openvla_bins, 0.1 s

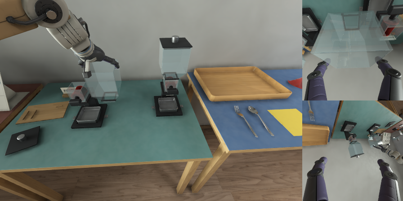R 419 -57 288, -60 -10 80, -80 11 -59, 126, tips 0 -74 146, 0 74 147. L -209 -144 547, -4 11 99, -100 4 -4, 114, tips 0 66 147, 0 -65 148. Base. Camera 589, 0 -75 -66

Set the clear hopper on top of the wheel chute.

128 128 128 128 128 128 255 128 128 128 128 128 128 118 117 119 128 128 128 201 128 128 128 128 128 128 128 128 128
